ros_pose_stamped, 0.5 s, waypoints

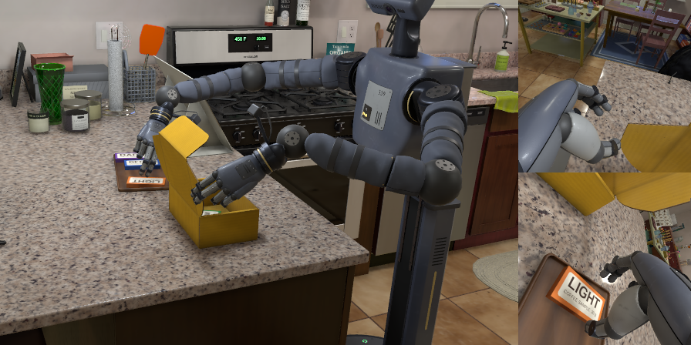R 702 -272 59, 34 -5 -94, 30 95 5, 68, tips 15 5 125, 24 88 126, 6 88 126, -10 40 66, -21 38 59. L 683 249 188, 39 -59 -71, -83 -55 0, 43, tips 15 -18 124, 24 -75 126, 6 -76 125, -10 -40 66, -21 -39 60. Base. Camera 1084 1506 735, -36 -86 -35, -93 36 6
right_pose: {position: {x: 0.7021, y: -0.2721, z: 0.0592}, orientation: {x: 0.156, y: 0.972, z: 0.000, w: 0.173}}
right_gripper: {position: 0.0677}
right_thumb: {thumb_x: 0.0149, thumb_y: 0.0053, thumb_z: 0.1245}
right_index: {index_x: 0.0241, index_y: 0.0875, index_z: 0.1259}
right_middle: {middle_x: 0.0063, middle_y: 0.0884, middle_z: 0.1260}
right_ring: {ring_x: -0.0099, ring_y: 0.0401, ring_z: 0.0658}
right_little: {little_x: -0.0214, little_y: 0.0385, little_z: 0.0592}
left_pose: {position: {x: 0.6832, y: 0.2495, z: 0.1879}, orientation: {x: 0.814, y: -0.437, z: 0.338, w: 0.180}}
left_gripper: {position: 0.0425}
left_thumb: {thumb_x: 0.0151, thumb_y: -0.0181, thumb_z: 0.1243}
left_index: {index_x: 0.0238, index_y: -0.0755, index_z: 0.1255}
left_middle: {middle_x: 0.0063, middle_y: -0.0758, middle_z: 0.1252}
left_ring: {ring_x: -0.0101, ring_y: -0.0404, ring_z: 0.0663}
left_little: {little_x: -0.0215, little_y: -0.0390, little_z: 0.0596}
base: {forward: 0.0000, left: 0.0000, turn_left: 0.000}

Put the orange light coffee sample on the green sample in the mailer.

right_pose: {position: {x: 0.6988, y: -0.2745, z: 0.0266}, orientation: {x: 0.151, y: 0.973, z: -0.002, w: 0.176}}
right_gripper: {position: 0.0674}
right_thumb: {thumb_x: 0.0148, thumb_y: 0.0054, thumb_z: 0.1246}
right_index: {index_x: 0.0240, index_y: 0.0877, index_z: 0.1259}
right_middle: {middle_x: 0.0063, middle_y: 0.0883, middle_z: 0.1259}
right_ring: {ring_x: -0.0099, ring_y: 0.0400, ring_z: 0.0657}
right_little: {little_x: -0.0207, little_y: 0.0386, little_z: 0.0589}
left_pose: {position: {x: 0.6820, y: 0.2495, z: 0.1888}, orientation: {x: 0.814, y: -0.437, z: 0.338, w: 0.180}}
left_gripper: {position: 0.0427}
left_thumb: {thumb_x: 0.0150, thumb_y: -0.0179, thumb_z: 0.1243}
left_index: {index_x: 0.0237, index_y: -0.0757, index_z: 0.1256}
left_middle: {middle_x: 0.0063, middle_y: -0.0760, middle_z: 0.1253}
left_ring: {ring_x: -0.0102, ring_y: -0.0405, ring_z: 0.0665}
left_little: {little_x: -0.0207, little_y: -0.0391, little_z: 0.0596}
